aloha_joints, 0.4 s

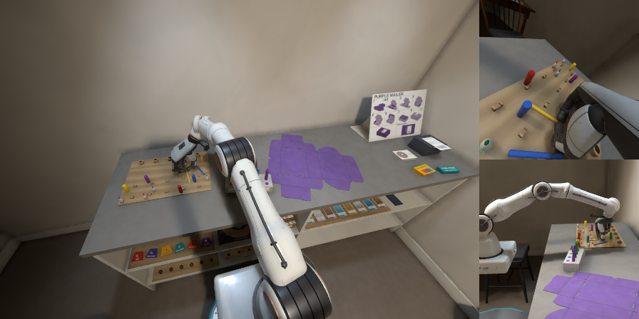R joints -11 59 53 16 84 -126, 727 269 805, 0 0 -100, -14 99 0, 0, tips 24 54 155, 26 78 157, 9 62 105, -14 57 94, -30 56 84. Torso joints 448. Base. Camera 22 138 1519, 70 -17 -69, -24 -97 0
[-0.193, 1.034, 0.925, 0.272, 1.464, -2.201, 0.00, 0.024, 0.054, 0.155, 0.026, 0.078, 0.157, 0.009, 0.062, 0.105, -0.014, 0.057, 0.094, -0.030, 0.056, 0.084, 0.448, 0.000, 0.000, 0.000]

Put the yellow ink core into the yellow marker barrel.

[-0.193, 1.022, 0.923, 0.262, 1.477, -2.197, 0.00, 0.025, 0.058, 0.153, 0.027, 0.076, 0.155, 0.009, 0.062, 0.098, -0.014, 0.057, 0.087, -0.029, 0.057, 0.078, 0.448, 0.000, 0.000, 0.000]
